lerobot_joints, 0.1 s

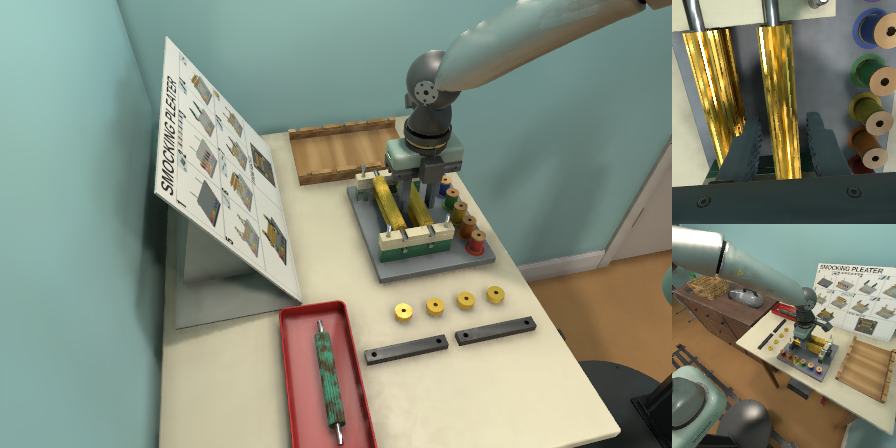R joints 20 35 -15 98 11 49 51, 502 -274 70, 0 0 -100, -100 0 0, 35. Torso joints 458. Camera 761 275 612, -15 -69 -71, -98 22 -1
{"j1.pos": 19.7, "j2.pos": 34.6, "j3.pos": -14.9, "j4.pos": 97.8, "j5.pos": 11.1, "j6.pos": 49.1, "j7.pos": 50.8, "grip.pos": 32, "t1.pos": 458.3}

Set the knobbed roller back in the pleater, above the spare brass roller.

{"j1.pos": 19.6, "j2.pos": 34.4, "j3.pos": -15.0, "j4.pos": 97.8, "j5.pos": 11.0, "j6.pos": 49.3, "j7.pos": 50.9, "grip.pos": 32, "t1.pos": 458.3}
